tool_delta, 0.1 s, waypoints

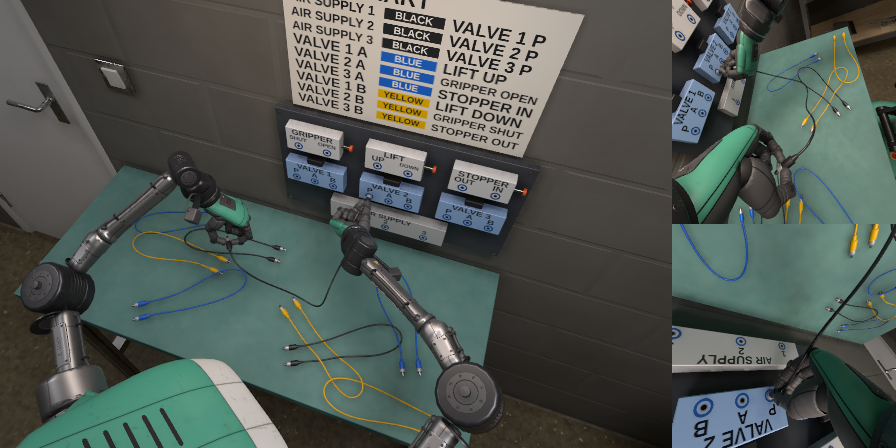R 62 874 697, 35 1 94, -55 81 20, 0, tips 15 41 124, 24 58 125, 6 48 126, -10 42 60, -22 40 55. L -250 882 596, -27 95 -16, -94 -30 -16, 1, tips 19 -35 107, 18 -57 108, 7 -45 63, -10 -43 56, -22 -42 51. Base. Camera 1104, -1 80 59, 100 1 0

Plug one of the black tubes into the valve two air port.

R500500501t501510496i499495498m500494497r500500498l500500500 L500500500501500500500t501491496i501509495m500500500r500501500l501500500 B499499500
